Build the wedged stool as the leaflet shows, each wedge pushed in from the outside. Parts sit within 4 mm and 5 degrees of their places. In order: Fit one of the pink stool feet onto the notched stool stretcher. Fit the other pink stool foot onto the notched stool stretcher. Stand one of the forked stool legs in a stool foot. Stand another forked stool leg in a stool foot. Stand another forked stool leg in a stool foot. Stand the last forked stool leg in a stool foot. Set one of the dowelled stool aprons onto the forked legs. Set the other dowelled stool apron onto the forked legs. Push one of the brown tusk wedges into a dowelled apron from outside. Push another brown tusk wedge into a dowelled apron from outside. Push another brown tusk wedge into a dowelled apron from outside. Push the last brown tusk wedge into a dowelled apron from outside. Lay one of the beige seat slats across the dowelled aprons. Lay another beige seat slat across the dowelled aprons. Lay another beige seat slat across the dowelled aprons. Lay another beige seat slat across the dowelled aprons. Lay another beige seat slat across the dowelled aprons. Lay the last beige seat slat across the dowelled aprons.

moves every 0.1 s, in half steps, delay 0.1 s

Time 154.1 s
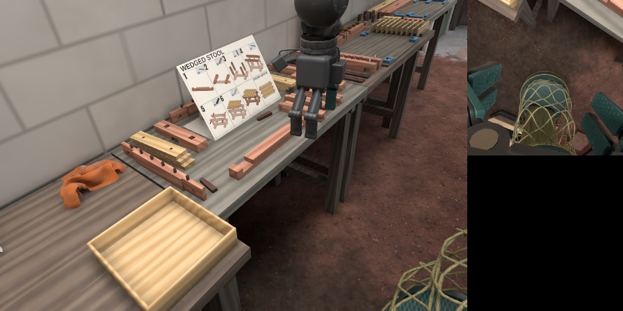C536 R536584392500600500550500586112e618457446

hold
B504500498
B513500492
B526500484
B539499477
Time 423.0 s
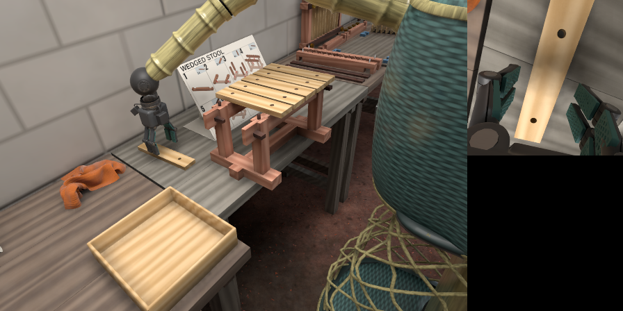C536 R425645479501600500560500580076e527527492

hold
hold
R502516501
R502532501500498500500
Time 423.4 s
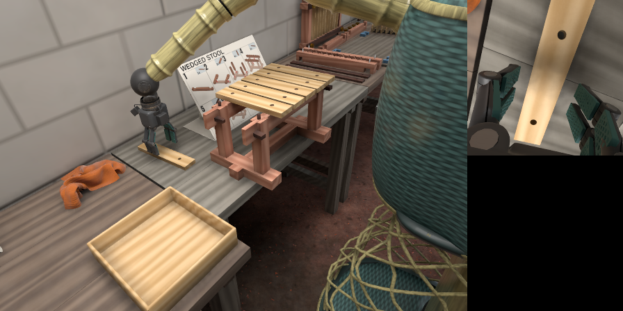C536 R425646479500600500560500580076e527527492

R500536500
R500526500
R501512498
R501502498
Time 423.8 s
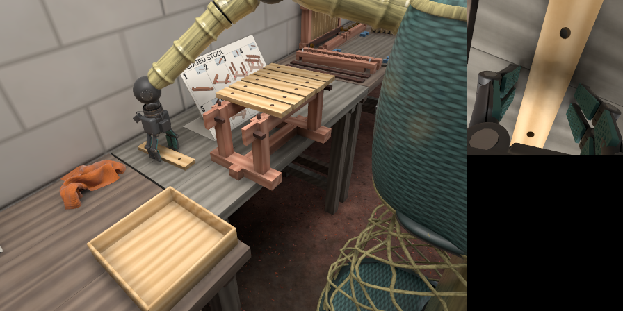C536 R425652479500600500560500580076e526531492

hold
R500500500500500500460
R500500500500500500460
R500500500500500500460
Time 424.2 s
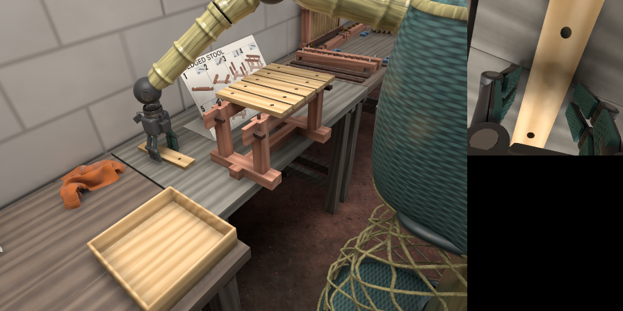C536 R425652479500600500560500580052e526531492

R500500500500500500460
R500500500500500500490
R500500500500500500490
R500500500500500500490
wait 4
R500492500
R501480498
R505456497
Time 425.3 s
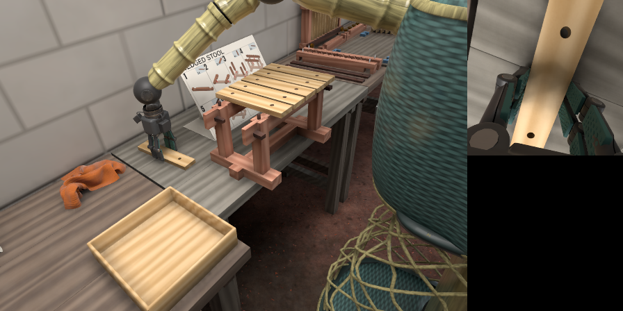C536 R425651479500600500560500580052e526530492

R509432496e519452505
R516404494e529434508
R523388491e536420503
R526380488e541416500
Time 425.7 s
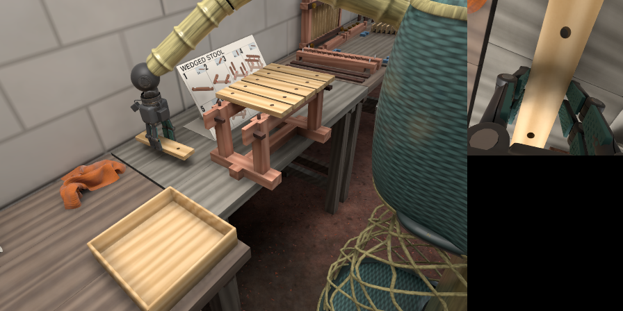C536 R428635478500600500560500580052e532515492

R528378487500502500500e544418499
R528374489e546420498
R530374487e549422496
R539380483501502498500e551422495
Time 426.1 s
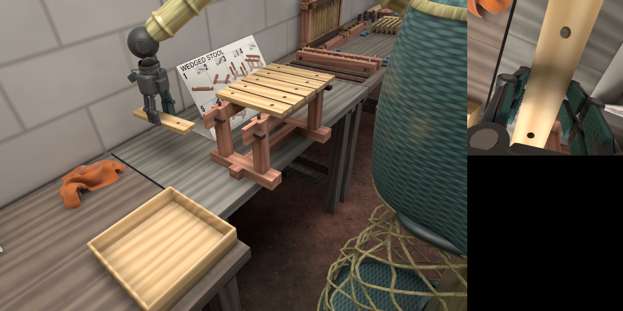C536 R434608475499600500560500580052e543497492

R551396478
R570418469499504498500
R591442460499504498500
R607464453501504498500e577424491
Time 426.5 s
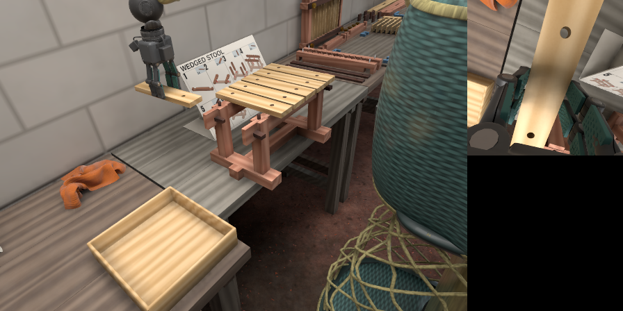C536 R447588470499600500562500579052e557479490

R616480450500504500500e579430492
R616496450498504499500e573438488
R614504451499506498500e564446484
R612512451e559452480
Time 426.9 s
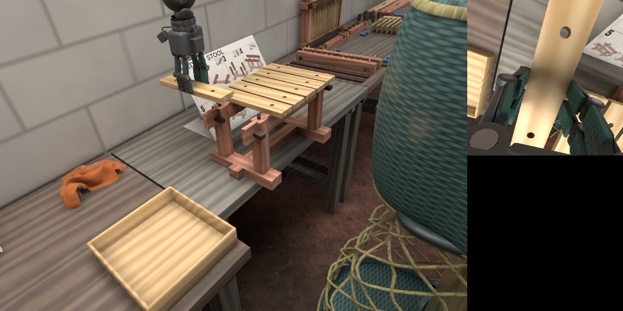C536 R471585460498600501564501577052e573465487

R608518452501504498500e553458479
R591526462501504498500e538472481
R565530473e521484485
R535528484499502498500e504496491
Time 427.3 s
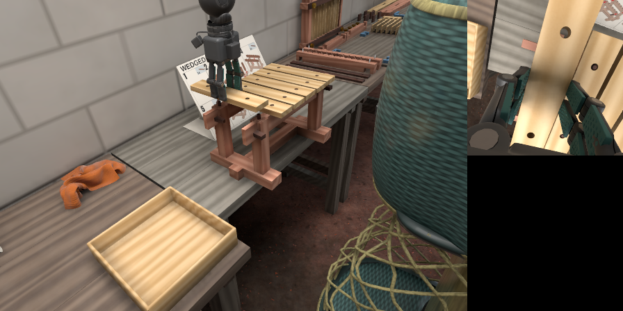C536 R493589451499600501567500574052e582458483

R512518495e497500497
R504510499
hold
hold
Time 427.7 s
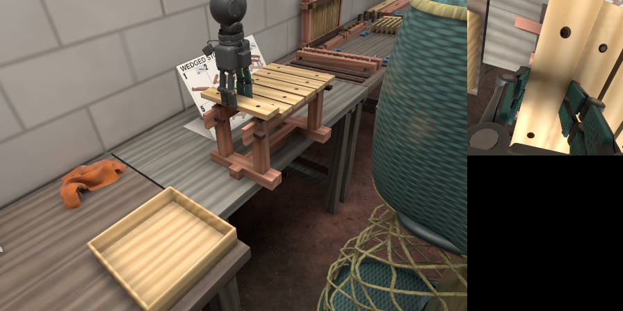C536 R496593450500600501567499574052e581458482

hold
R499500498
R499502498
R501506498
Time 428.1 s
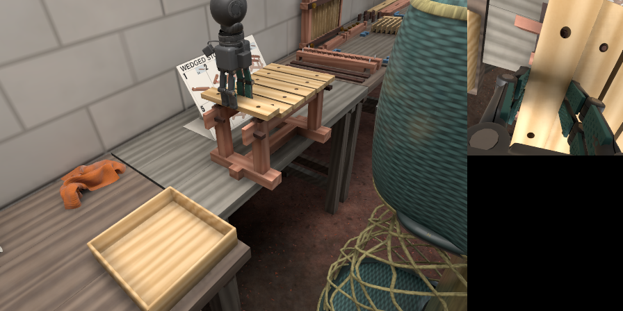C536 R496593449500600501567499574052e581458482

R500508500
R500510500
R500512500
R500512500
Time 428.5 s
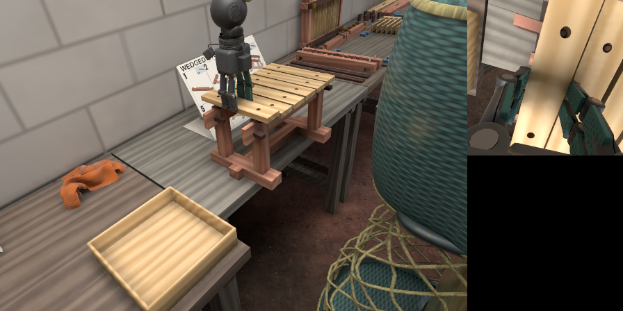C536 R496596449500600501567499574052e580459481

R500508500
R501504498
hold
hold
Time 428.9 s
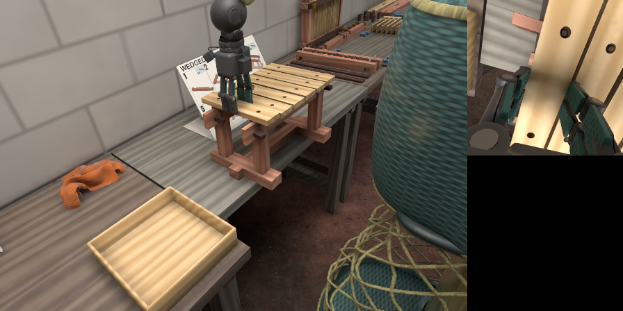C536 R496597449500600501567499574052e579459481

hold
R502502501498500501514
hold
hold
hold
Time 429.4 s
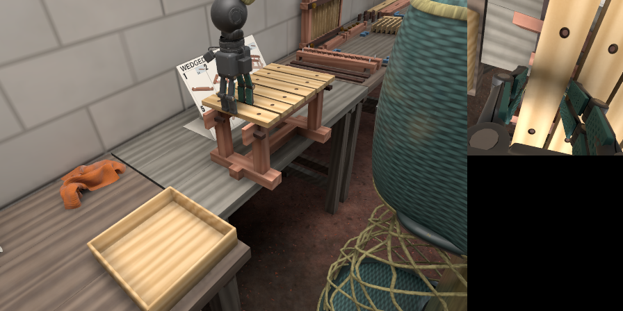C536 R496597449500600500567500574066e579460482

hold
hold
R500492500
R500482500
R502462499
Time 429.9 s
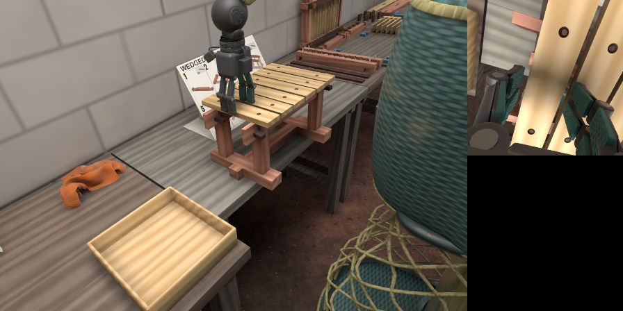C536 R496595449500600500567500574066e580459482

R505444497500500500540
R509426496500500500540e547478508
R514418495500500500540e553478512
R514418493500500500527e554478506
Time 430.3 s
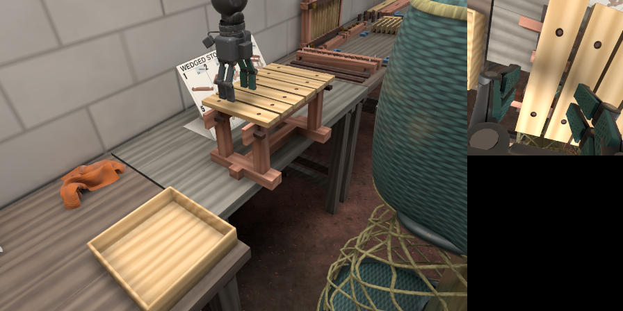C536 R497582449499600500567500574098e590454484

R514424493e549480502
R512442493e535486501
R507466496
R502486499
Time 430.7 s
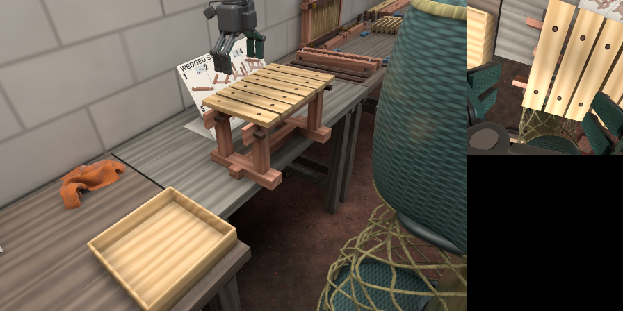C536 R500568447499600500567501574112e599451484

hold
hold
hold
hold
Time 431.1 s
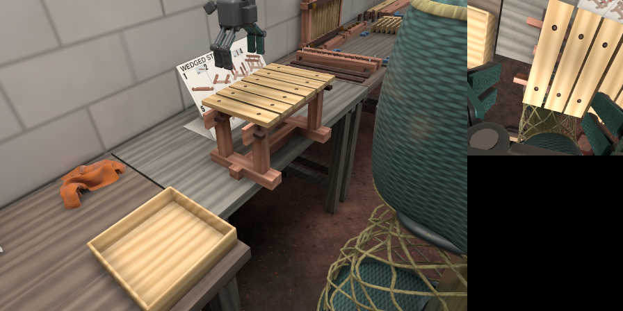C536 R501567447499600500567500574112e599451484

hold
hold
hold
hold
